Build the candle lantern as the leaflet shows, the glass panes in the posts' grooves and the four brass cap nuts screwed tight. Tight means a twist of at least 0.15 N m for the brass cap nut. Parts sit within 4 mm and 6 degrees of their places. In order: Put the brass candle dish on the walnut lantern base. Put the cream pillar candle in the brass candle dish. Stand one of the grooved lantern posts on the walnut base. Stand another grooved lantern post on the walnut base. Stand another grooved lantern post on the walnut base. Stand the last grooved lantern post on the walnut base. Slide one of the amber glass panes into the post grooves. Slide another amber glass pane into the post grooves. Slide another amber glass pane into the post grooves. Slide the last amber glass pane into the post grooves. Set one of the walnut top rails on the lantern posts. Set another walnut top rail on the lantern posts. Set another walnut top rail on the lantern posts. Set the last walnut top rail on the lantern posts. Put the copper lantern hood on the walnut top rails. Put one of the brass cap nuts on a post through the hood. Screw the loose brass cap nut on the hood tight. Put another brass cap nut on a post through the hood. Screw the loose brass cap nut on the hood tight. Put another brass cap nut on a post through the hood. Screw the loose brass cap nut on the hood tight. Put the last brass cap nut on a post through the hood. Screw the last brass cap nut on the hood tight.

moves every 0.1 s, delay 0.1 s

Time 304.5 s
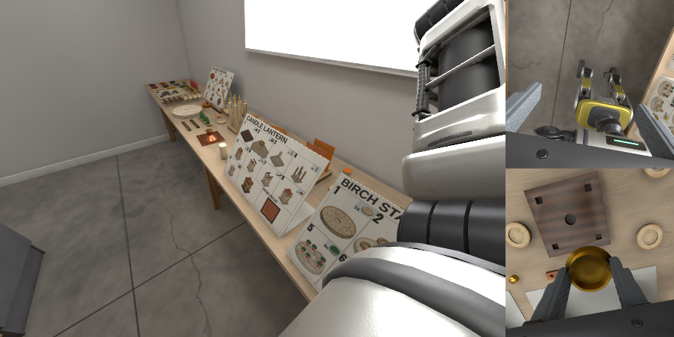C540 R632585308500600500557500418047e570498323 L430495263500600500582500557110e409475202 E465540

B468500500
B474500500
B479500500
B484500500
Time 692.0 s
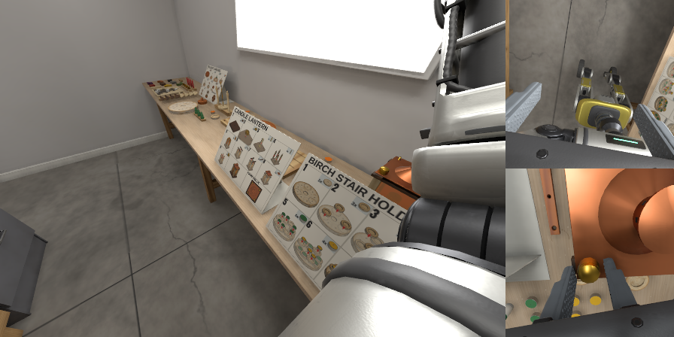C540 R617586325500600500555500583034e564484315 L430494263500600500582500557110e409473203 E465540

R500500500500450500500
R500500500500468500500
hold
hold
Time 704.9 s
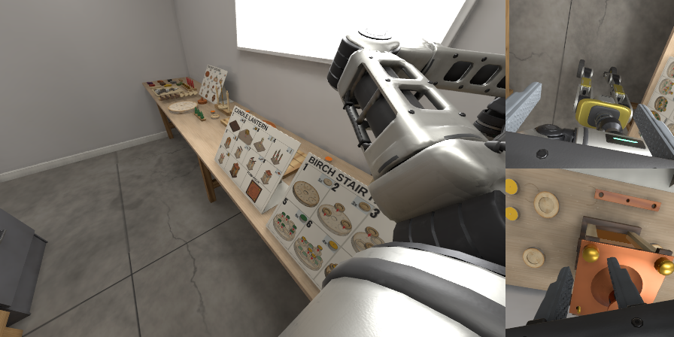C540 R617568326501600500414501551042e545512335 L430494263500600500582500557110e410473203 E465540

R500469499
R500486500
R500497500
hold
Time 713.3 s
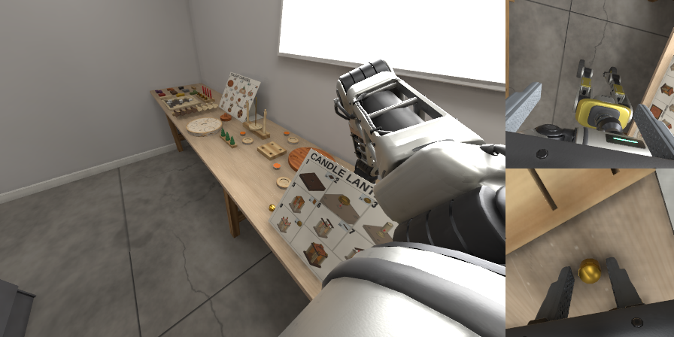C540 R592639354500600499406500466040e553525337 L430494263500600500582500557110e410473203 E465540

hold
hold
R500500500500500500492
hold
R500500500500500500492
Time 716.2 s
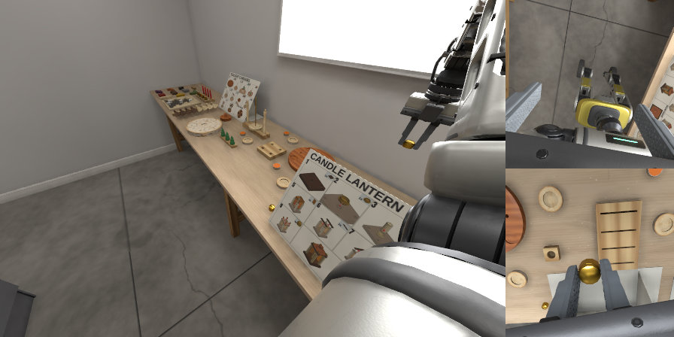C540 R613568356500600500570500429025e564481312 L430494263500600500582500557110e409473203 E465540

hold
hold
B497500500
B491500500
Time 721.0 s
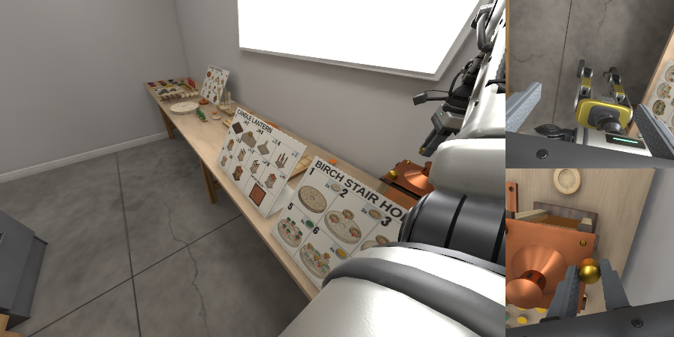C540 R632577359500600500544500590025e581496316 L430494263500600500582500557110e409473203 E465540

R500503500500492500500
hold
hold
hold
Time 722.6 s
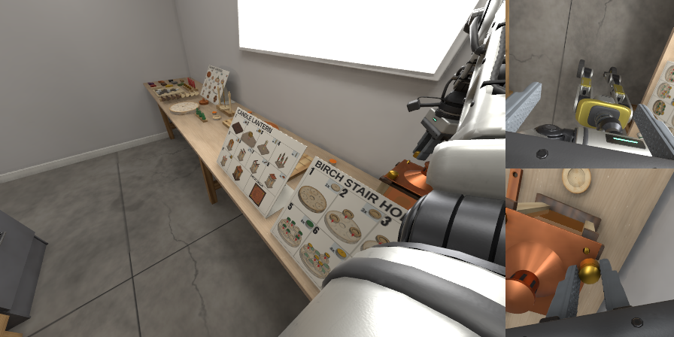C540 R629580360500600500535500594025e579496317 L430494263500600500582500557110e410473203 E465540

R496503501
R499501500
hold
hold
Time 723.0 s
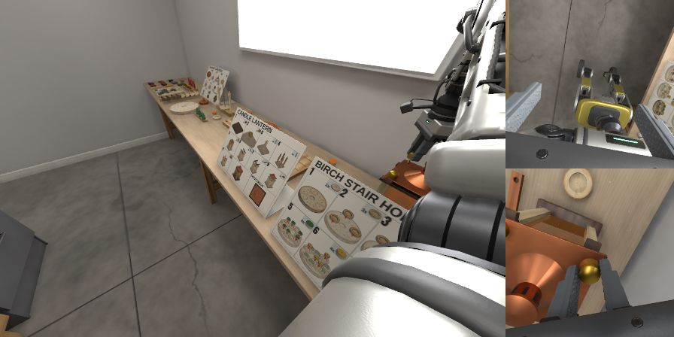C540 R627582361500600500534500594025e579496317 L430494263500600500582500557110e410473203 E465540

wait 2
R500500500
R500502500
R500504500
R500505500
R500505500
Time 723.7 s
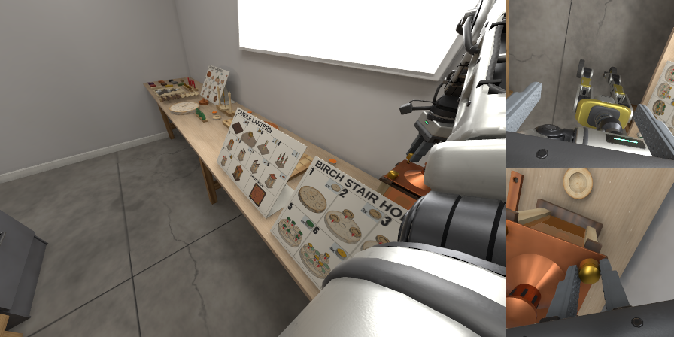C540 R627583361500600500534500594025e579496318 L430494263500600500582500557110e410473203 E465540

R500505500
R500505500
R500505500
R500504500
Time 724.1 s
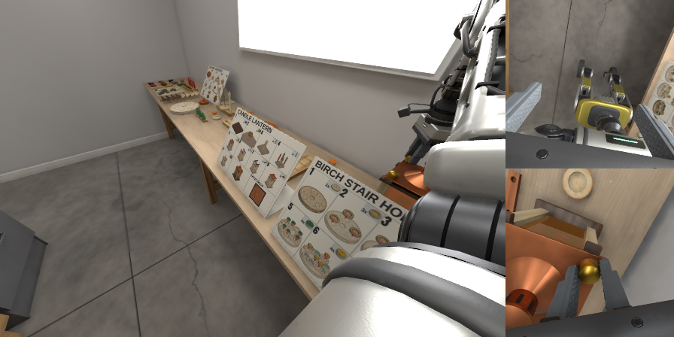C540 R627585361500600500534500594025e579497318 L430494263500600500582500557110e410473203 E465540

hold
hold
R500500500500522500490
R500500500500545500500
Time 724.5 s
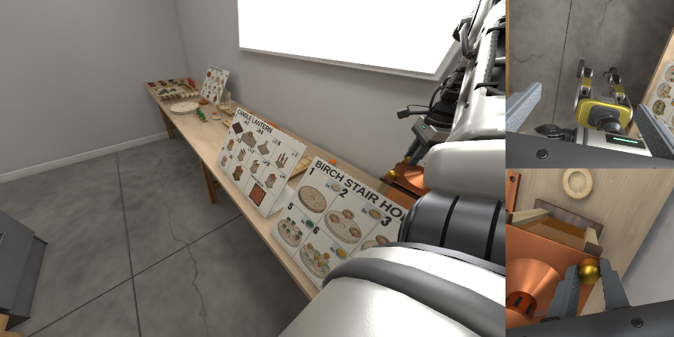C540 R627586361500600500546500589025e579498319 L430494263500600500582500557110e410473203 E465540

R500500500500554500500
R500500500500555500500
R500500500500555500500
R500500500499555500500
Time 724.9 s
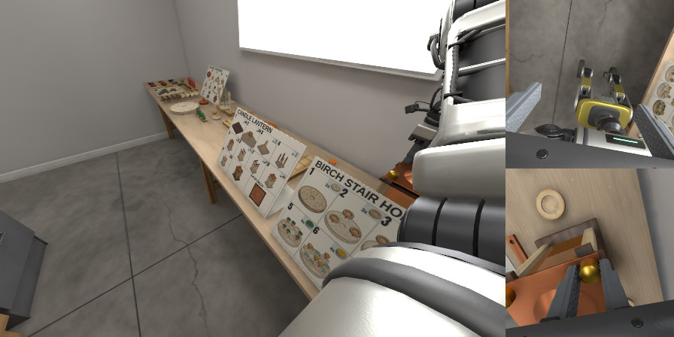C540 R627586361500600500596500527025e573500324 L430494263500600500582500557110e410473203 E465540

R500500500499555500500
R500500500500555499500
R500500500500555499500
R500500500500555500500
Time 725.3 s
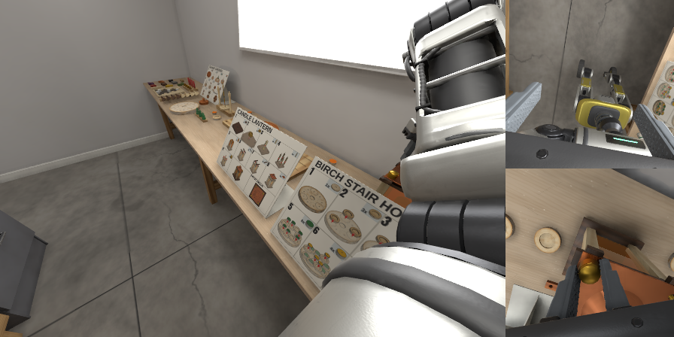C540 R627586361500600500585500448025e569505328 L430494263500600500582500557110e410473203 E465540

R500500500500555500500
R500500500500555500500e495508506
R500500500500555500500
R500500500500554500500
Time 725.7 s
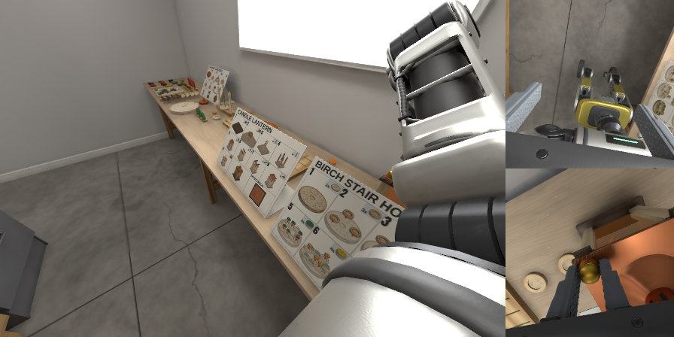C540 R627586361500600500520500402025e566509330 L430494263500600500582500557110e410473203 E465540

R500500500500555500500
R500500500500555500500
R500500500500555500500
R500500500500555500500
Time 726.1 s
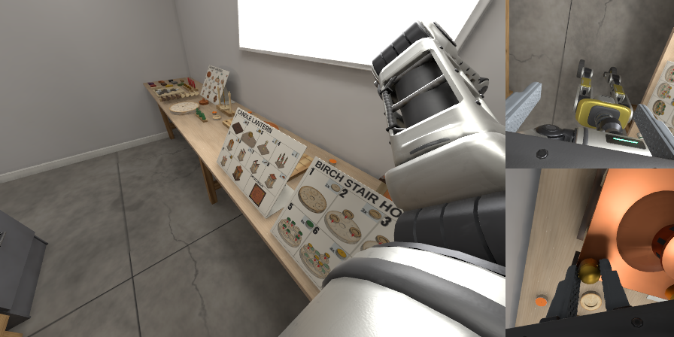C540 R627586361500600500442500418025e563513333 L430494263500600500582500557110e410473203 E465540

R500500500500555500500
R500500500500555500500
R500500500500555500500
R500500499500555500500
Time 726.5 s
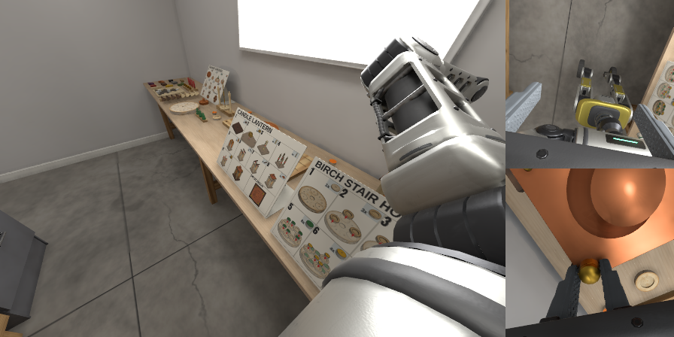C540 R627586361500600500401500487025e561517334 L430494263500600500582500557110e410473203 E465540

R500500499500555500500e500505502
R500500500500555500500
R500500500500555500500
R500500500500551500500
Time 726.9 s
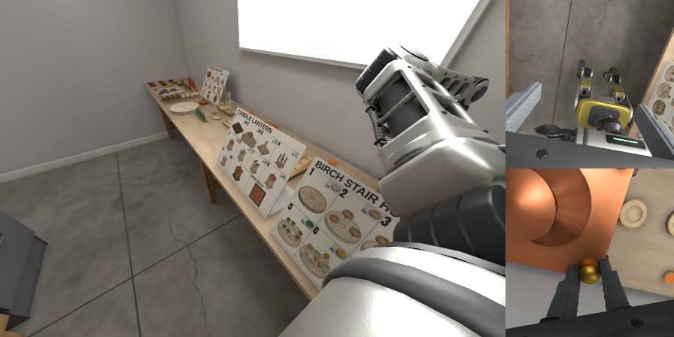C540 R627586361500600500423500563025e561520335 L430494263500600500582500557110e410473203 E465540

R500500500500532500500
R500500500500512500500
hold
hold
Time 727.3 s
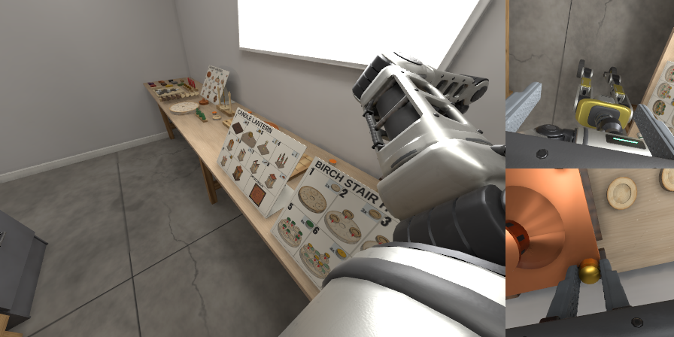C540 R627586361500600500444500583025e560521335 L430494263500600500582500557110e410473203 E465540

R500501500500500500514
R500501500500500500509
hold
hold
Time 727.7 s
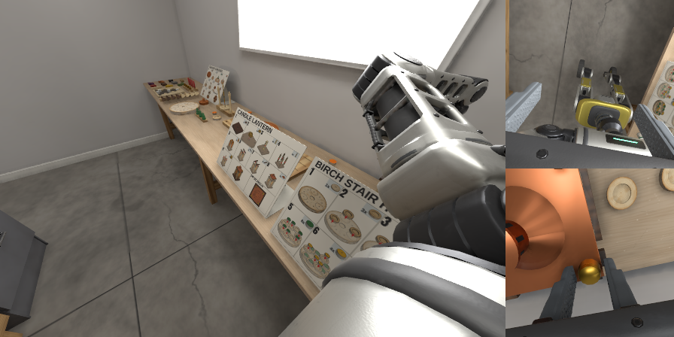C540 R627586361500600500444500583034e560521335 L430494263500600500582500557110e410473203 E465540

R500500500500496500500
R500499500500477500500
R500499500500457500500
R500500500500447500500
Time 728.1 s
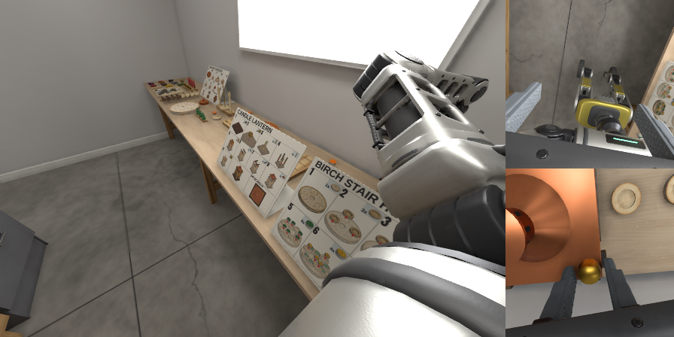C540 R627586361500600500420500560034e561520335 L430494263500600500582500557110e410473203 E465540

R500500500500445500500
R500500500500445500500
R500500500500445500500e504491497
R500500500500445500500
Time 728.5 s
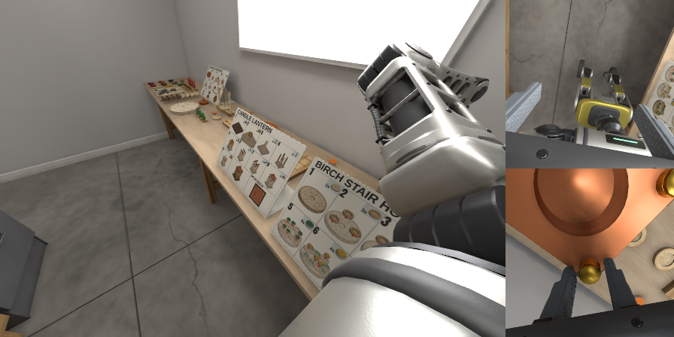C540 R627586361500600500402500483034e562517334 L430494263500600500582500557110e410473203 E465540

R500500500500445500500
R500500500500445500500
R500500500500445500500
R500500500500445499500e506489496
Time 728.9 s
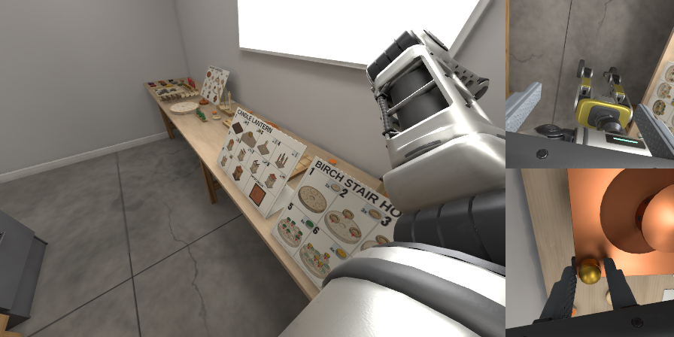C540 R627586361499600500446500416034e563513333 L430494263500600500582500557110e410473203 E465540

R500500499500445499500
R500500499500445500500
R501500500500445500500
R500500501500445500500
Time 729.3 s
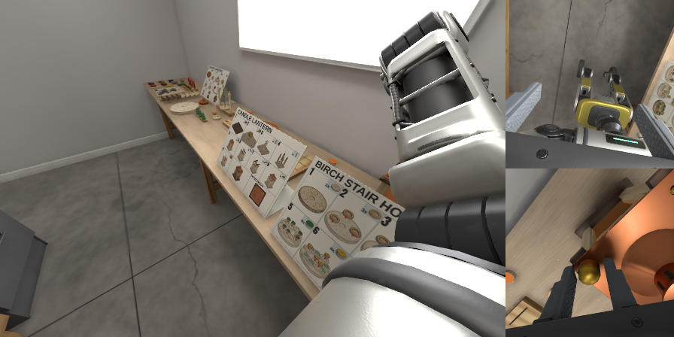C540 R627586361500600500525500403034e566509330 L430494263500600500582500557110e410473203 E465540

R500499500500445500500
R500499500500445500500
R500500500500444500500
R500500500500445500500
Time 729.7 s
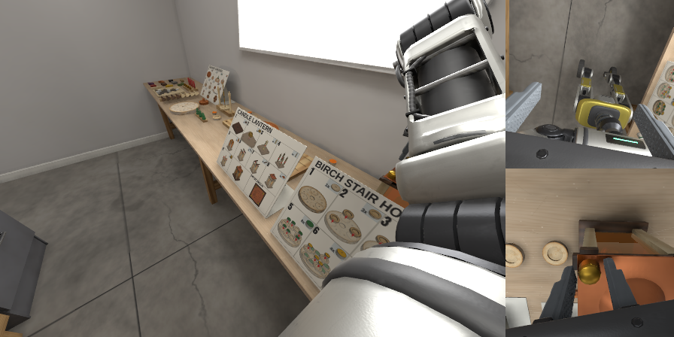C540 R627586361500600500588500453034e569505328 L430494263500600500582500557110e410473203 E465540

R500500500500445500500e511489490
R500500500500445500500
R500500500500445500500
R500500500500445500500
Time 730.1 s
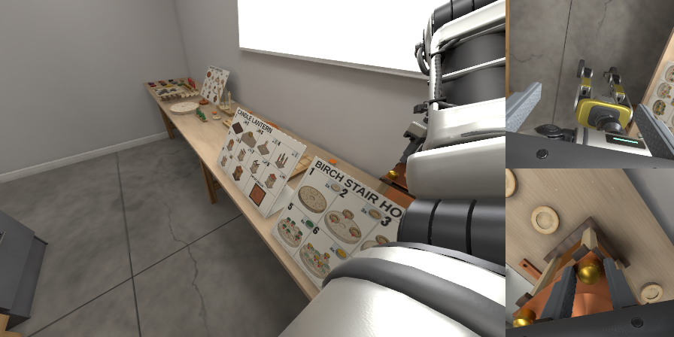C540 R627586361500600500595500532034e573501324 L430494263500600500582500557110e410473203 E465540

R500500500500445500500
R500500500500445500500
R500500500500445500500
R500500500500445500500
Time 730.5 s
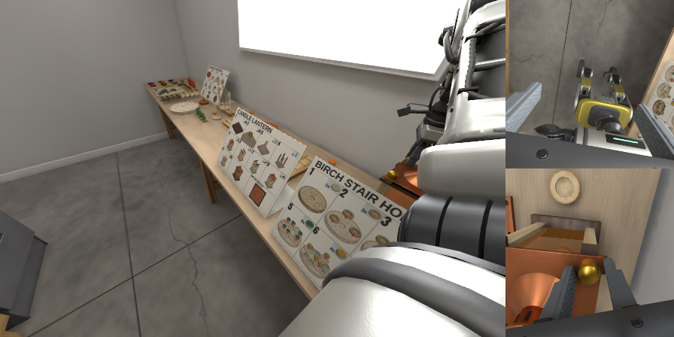C540 R627586361500600500540500591034e578498319 L430494263500600500582500557110e410473203 E465540

R500500499500445500500
R500500500500445500500
R500500500500449500500
R500500500500468500500
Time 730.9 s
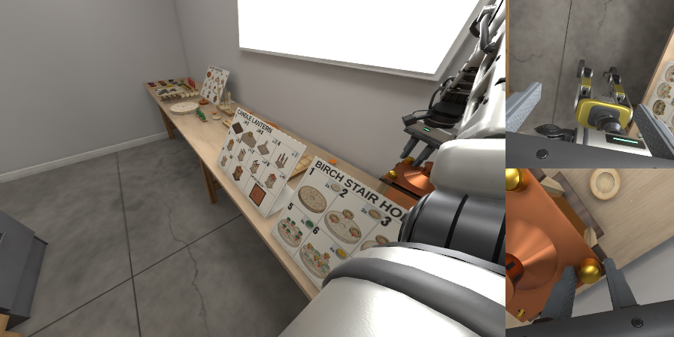C540 R627586361500600500462500593034e584496315 L430494263500600500582500557110e410473203 E465540

hold
hold
hold
R500500500500500500466
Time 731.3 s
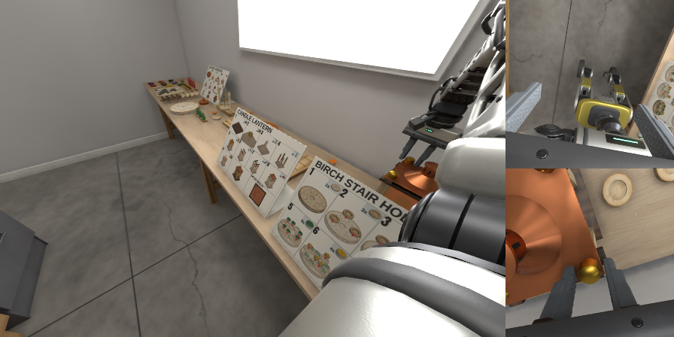C540 R627586361500600500453500588034e584496314 L430494263500600500582500557110e410473203 E465540

hold
hold
hold
R500500500500513500500
R500500500500535500500
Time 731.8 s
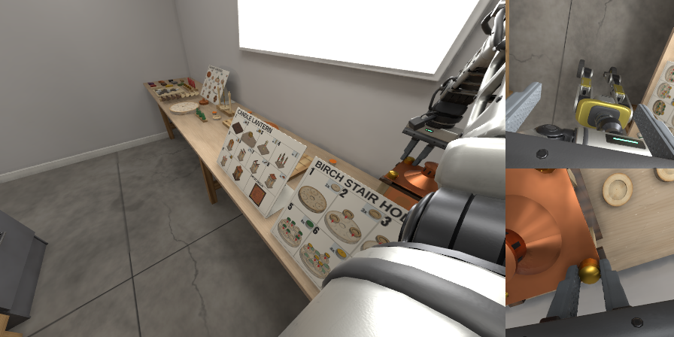C540 R627586361500600501455500589025e584496315 L430494263500600500582500557110e410473203 E465540

R500500500500550500500
R500500500500554500500
R500500500500555500500
R500500500500556500500
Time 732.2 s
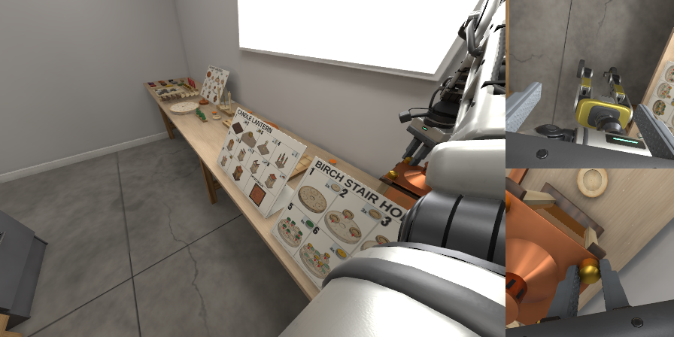C540 R627586361500600500525500597025e578498319 L430494263500600500582500557110e410473203 E465540

R500500500500556500500
R500500500500555500500
R500500500500555500500
R500500500500556500500e492507508
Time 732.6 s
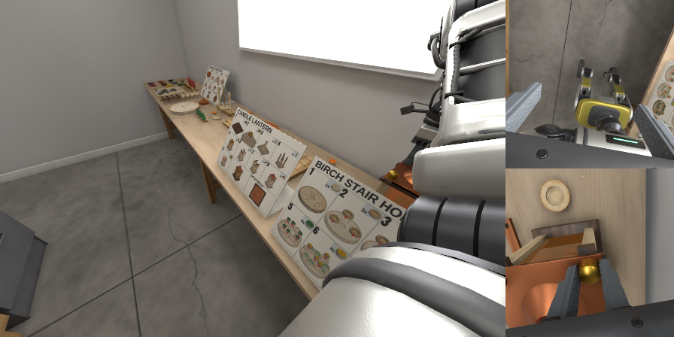C540 R627586361500600500589500546025e573501324 L430494263500600500582500557110e410473203 E465540

R500500500500556500500
R500500500500555500500
R500500500500555500500
R500500500500556500500
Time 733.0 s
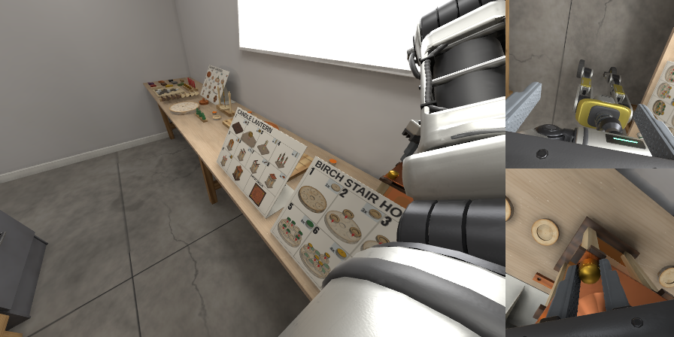C540 R627586361500600500594500466025e569504327 L430494263500600500582500557110e410473203 E465540

R500500500500556500500
R500500500500555500500
R500500500500555500500
R500500500500556500500
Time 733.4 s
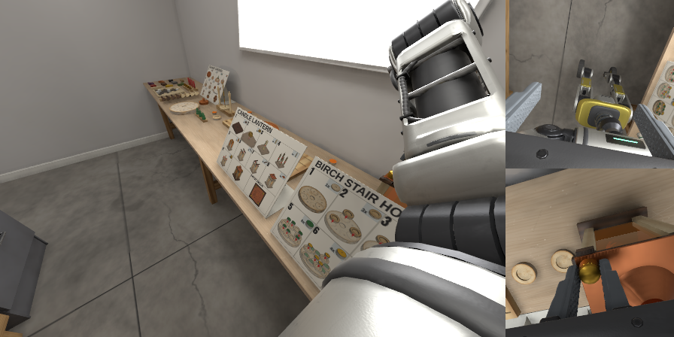C540 R627586361500600500538500408025e565509331 L430494263500600500582500557110e410473203 E465540

R500500500500556500500
R500500500500555500500
R500500500500555500500e497506503
R500500500500556500500
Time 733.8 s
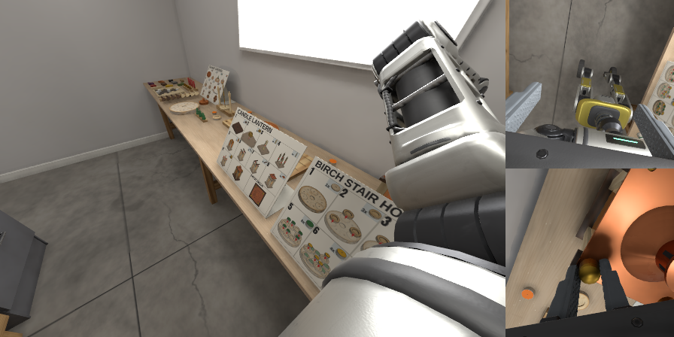C540 R627586361500600500458500409025e563513333 L430494263500600500582500557110e410473203 E465540

R500500500500556500500
R500500500500556500500
R500500500500556500500
R500500500500555500500
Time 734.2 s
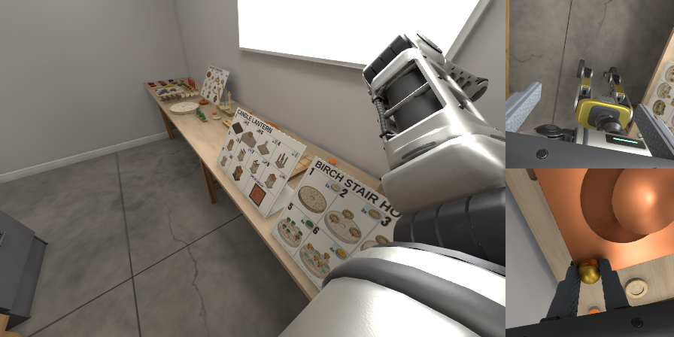C540 R627586361500600500404500471025e562517334 L430494263500600500582500557110e410473203 E465540

R500500499500555500500
R500500499500556500500
R500500500500556500500
R500500500500556500500
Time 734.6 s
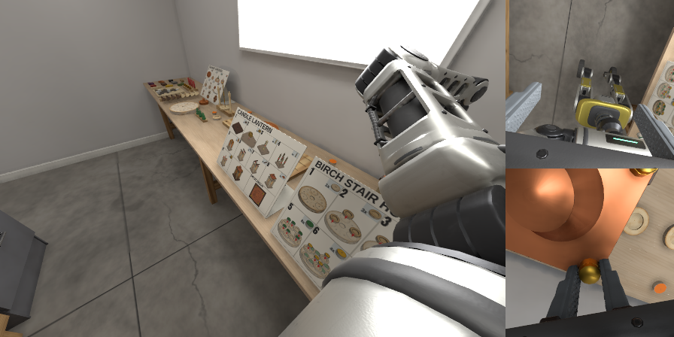C540 R627586361500600500414500551025e560520335 L430494263500600500582500557110e410473203 E465540

R500500500500543500500
R500500500500521500500
hold
hold
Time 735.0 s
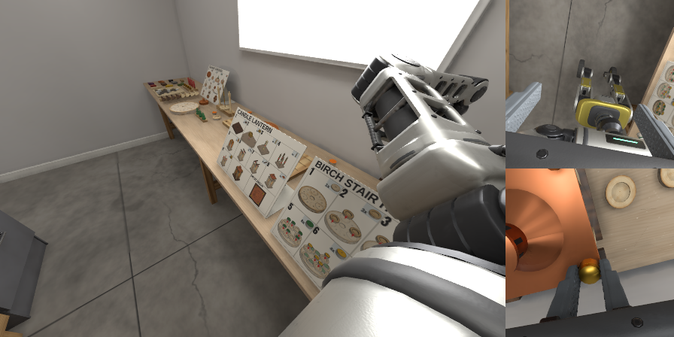C540 R627586361500600500449500586025e560522336 L430494263500600500582500557110e410473203 E465540

R500500500500500500515
R500500500500500500510
hold
hold
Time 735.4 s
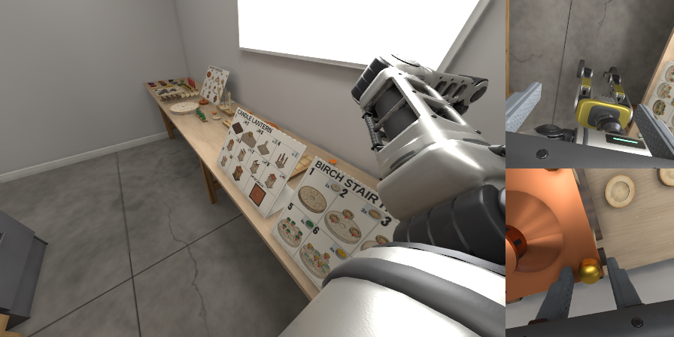C540 R627586361500600500449500586035e560522336 L430494263500600500582500557110e410473203 E465540

R500500500500496500500
R500500500500477500500
R500500500500457500500
R500500500500447500500
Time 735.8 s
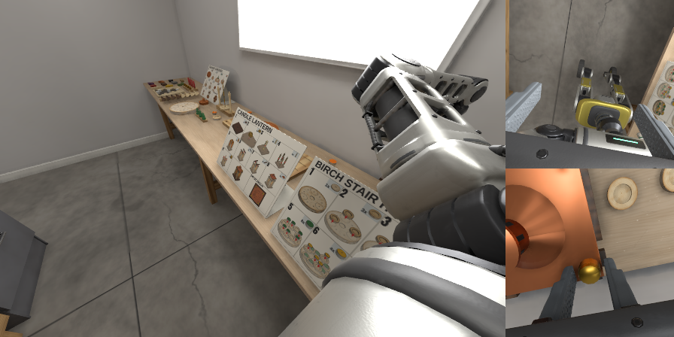C540 R627586361500600500430500572035e560521335 L430494263500600500582500557110e410473203 E465540

R500500500500445500500e504489497
R500500500500445500500
R500499500500445500500
R500499500500445500500
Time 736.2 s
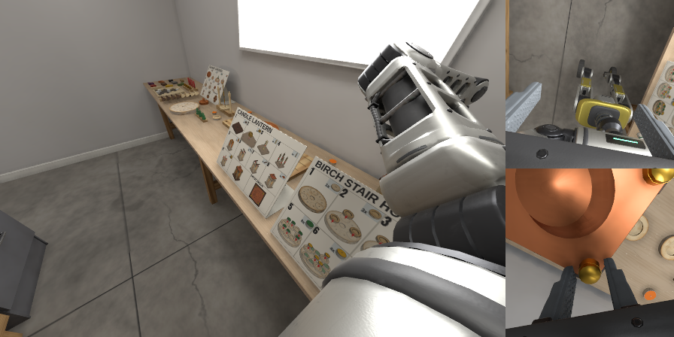C540 R627586361500600500400500498035e562516334 L430494263500600500582500557110e410473203 E465540

R500500500500445500500
R500500500500445500500
R500500500500445500500
R500500500500445500500
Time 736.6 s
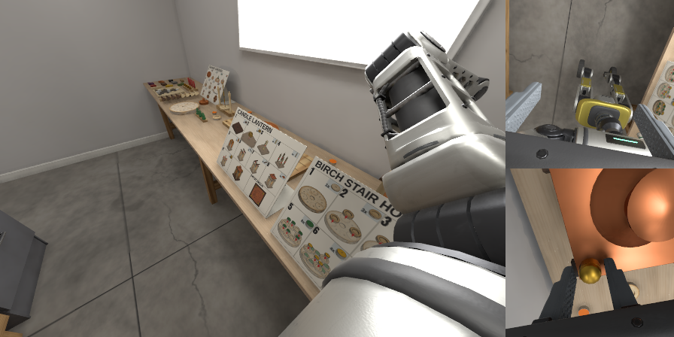C540 R627586361500600500433500426035e563513333 L430494263500600500582500557110e410473203 E465540

R500500499500445500500
R500500500500444500500
R500500500500444499500
R500500500500445499500e506488494
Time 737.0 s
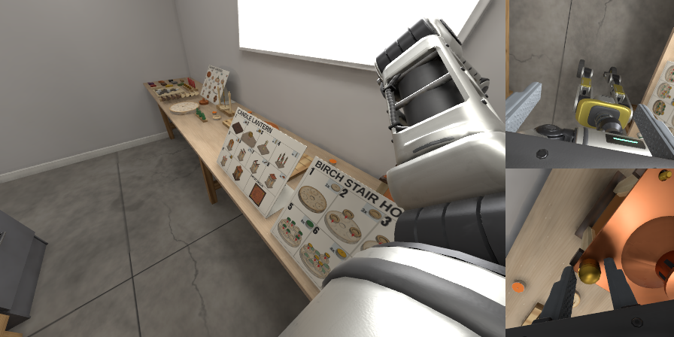C540 R627586361500600500510500400035e565510331 L430494263500600500582500557110e410473203 E465540

R500500500500445500500
R500500500500445500500
R500500500500445500500
R500500500500445500500
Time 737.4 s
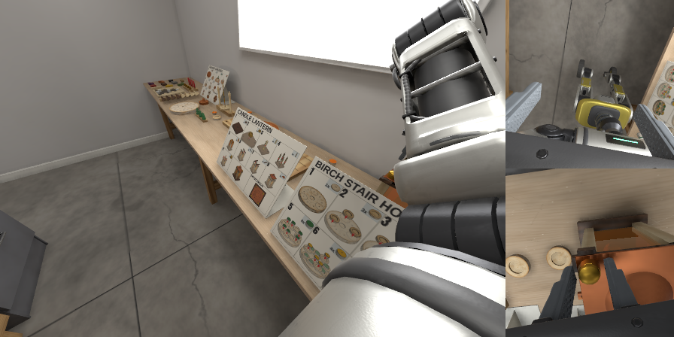C540 R627586361500600500580500440035e568505328 L430494263500600500582500557110e410473203 E465540

R500500500500445500500
R500500500500445500500
R500500499500445500500
R500500500500445500500
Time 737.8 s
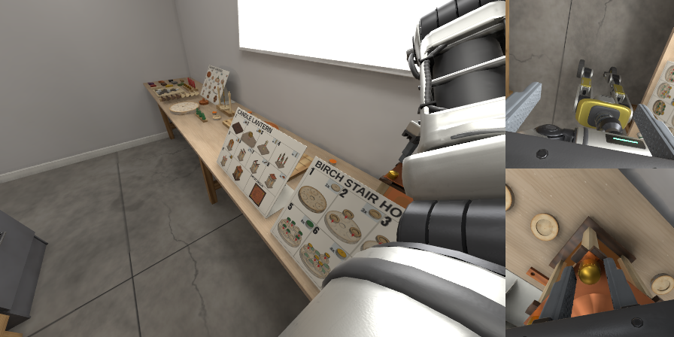C540 R627586361500600500598500518035e572501325 L430494263500600500582500557110e410473203 E465540

R500500500500445500500
R501500500500445500500
R500500500500445500500
R500499500500445500500e515494487
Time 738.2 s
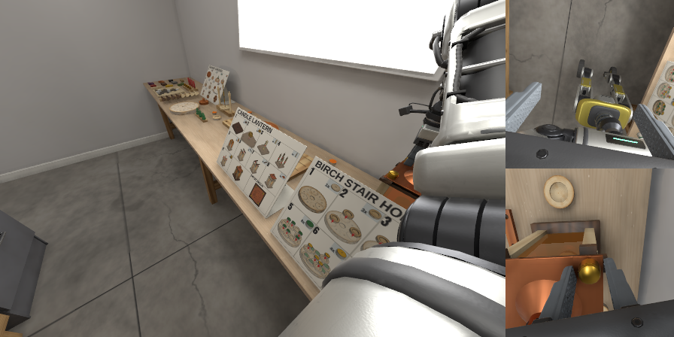C540 R627586361500600500554500584035e577498320 L430494263500600500582500557110e410473203 E465540

R500500500499445500500
R500500500500446500500
R500500500500449500500
R500500500500468500500
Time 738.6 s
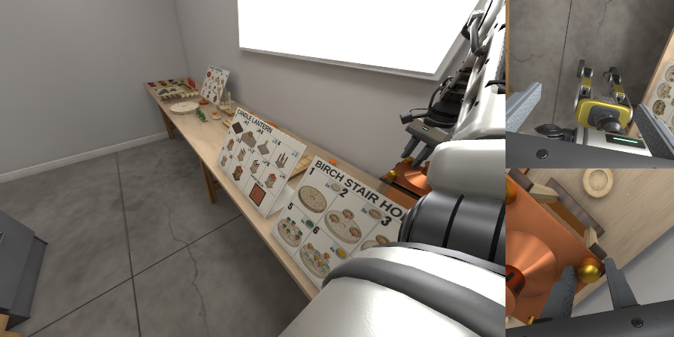C540 R627586361500600500476500597035e583496315 L430494263500600500582500557110e410473203 E465540

R500500500500489500500
hold
R500500500500500500500
hold
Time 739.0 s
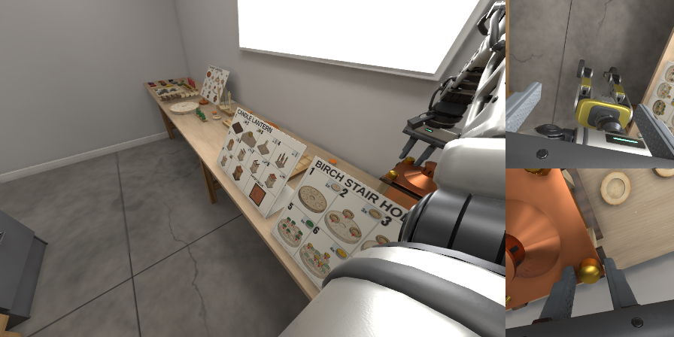C540 R627586361500600500457500590035e584496315 L430494263500600500582500557110e410473203 E465540

hold
R500500500500500500466
hold
hold
hold
